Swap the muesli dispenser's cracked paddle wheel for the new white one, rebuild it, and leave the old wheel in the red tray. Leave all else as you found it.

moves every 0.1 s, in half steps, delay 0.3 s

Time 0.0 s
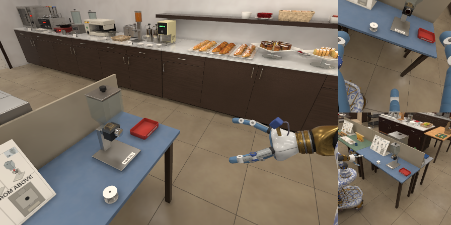C533 R550595358419544538550519585142t500418647i571541647m429541647e554575269

hold
R500498500t500506500i495497500m505497500
R500496500t500512500i490494500m510494500
R500494500t500511500i490494500m510494500
Rt500509499i491495499m509495499
Rt500506500i491495500m509495500
Rt500505500i490495500m510495500
Rt500506500i490494500m510494500
Rt500507500i490494500m510494500
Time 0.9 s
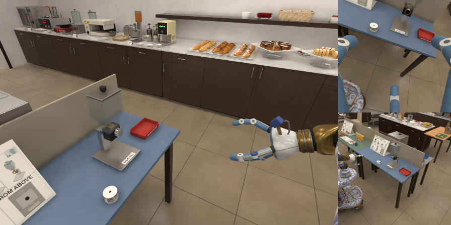C533 R550595358419544538550519585117t500433647i557533647m443533647e554574269

R500496500t500508500i490494500m510494500
R500488500t500508500i490494500m510494500e500488500
R500478500t500508500i490494500m510494500e500476500
R500470500t500508500i490494500m510494500e500466500
R500462500t500508500i495497500m505497500e500462500
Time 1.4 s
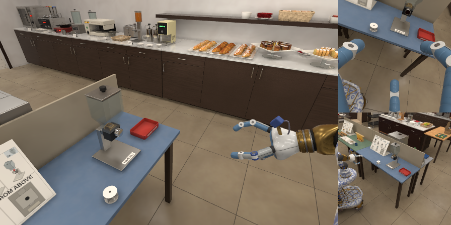C533 R550594358419544538550519585087t500443647i542525647m458525647e554574269

R500452500t500511500i496498500m504498500e500458500
R500448500t500512500e500458502
R500454500t500505499i491495498m509495498e500460500
R500460500t500513496i480488492m520488492e500460500
R500458500t500502500i501501500m499501500e500458500
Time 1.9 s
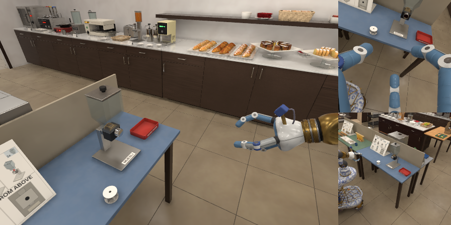C533 R550583358419544538550519585062t500458647i532519647m468519647e554563269

R498456500e500458500
R498460500e500460500
R500460500e500460500
R500460502e500460500
R500458502i501500500m499500500e500458502
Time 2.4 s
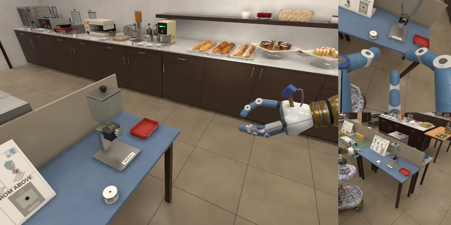C533 R550571358419544538550519585051t500465646i528517646m472517646e554552269

R500460500e500460500
R500462500e500460498
R500460500e500460500
R500458500e500460500
R500462500e500460500
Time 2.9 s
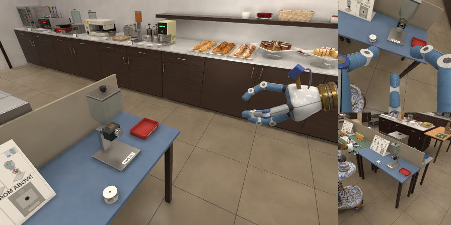C533 R550560358419544538550519585055t500464647i531518646m469518646e554541269

R500458500e500458500
R500460500e500458500
R500458500e500458500
R500460500e500460500
R500460500e500460500
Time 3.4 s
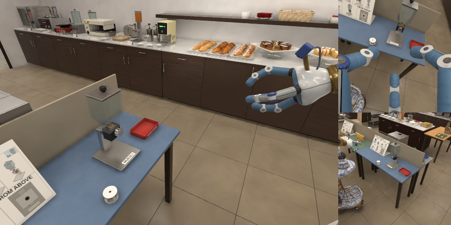C533 R550549358419544538550519585055t500464647i531518646m469518646e554529269

R500458500e500460500
R500460500e500460500
R500466500e502460498
R500476500e502462498
R500486500e500478498
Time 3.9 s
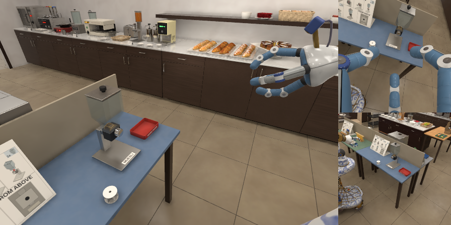C533 R550538358419544538550519585055t500464647i531518646m469518646e554518269

hold
hold
hold
B502495500
B504488500
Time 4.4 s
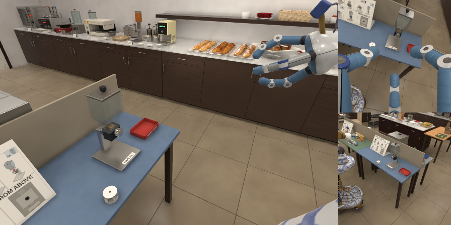C533 R550534358419544538550519585055t500464647i531518646m469518646e554513269

B506480500
B509473500
B512466500
B514460500
B516453500
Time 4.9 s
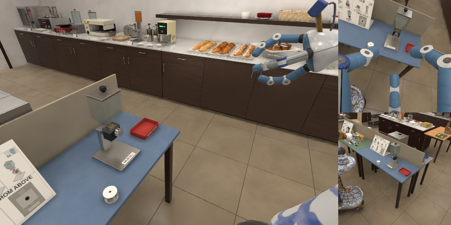C533 R553533364419544538550519585055t500464647i531518646m469518646e557513277

B517448500
B519443501
B521440501
B521438500
B521437500
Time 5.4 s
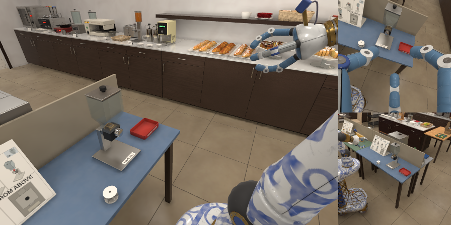C533 R560533390419544538550519585055t500464647i531518646m469518646e565513304

B522436500
B522436500
B521437500
B520440500
R500498500 B519444500
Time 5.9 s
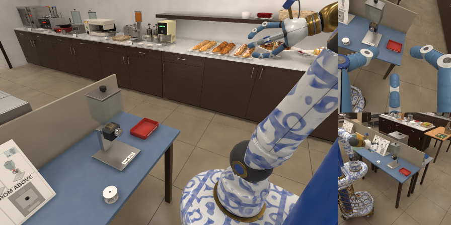C533 R571533425419544538549519585055t500464647i531518646m469518646e576513339

R498498498 B518449501
B516453501
B514458500
B511466500
B509473500
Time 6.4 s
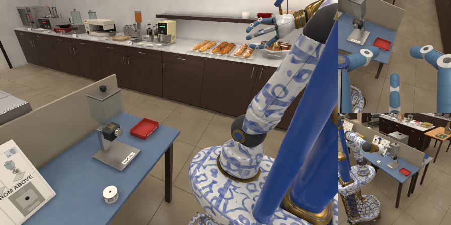C533 R580533456418544537549519585055t500464647i531518646m469518646e585513369

B507480500
B505487500
hold
hold
hold
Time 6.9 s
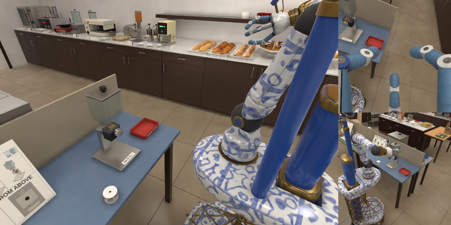C533 R585533472418544537549519585055t500464647i531518646m469518646e589513383

hold
hold
hold
hold
R491500506496500499500
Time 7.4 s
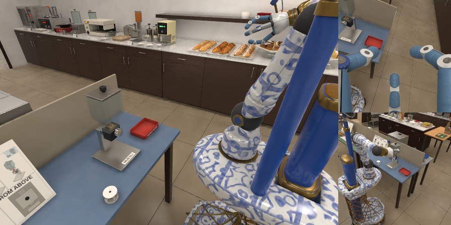C533 R585533473418544538549519585055t500464647i531518646m469518646e589513383

R473504516488498492500e491496516
R447508530479496486500e485492528
R419512542471496480500e476490542
R392516550463498471500e464488551
R364520554461502463500e451488559
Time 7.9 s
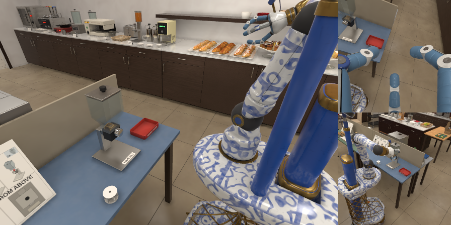C533 R581534475420549534549522584055t500464647i531518646m469518646e587512387

R337526549465504458500e438492562
R314532538470508457500
R290538524476512456500
R271542502485512458500
R258548476494514462500
